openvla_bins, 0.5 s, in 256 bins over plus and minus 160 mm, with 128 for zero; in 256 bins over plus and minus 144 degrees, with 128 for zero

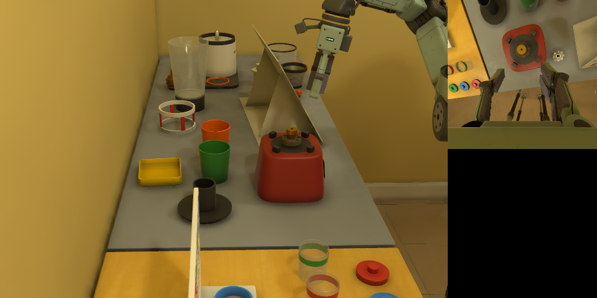R 217 -143 1270, -22 92 33, 21 -28 94, 68. Base. Camera 700, 0 -90 -45

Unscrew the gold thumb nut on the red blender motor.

104 142 126 126 161 135 105 128 128 128
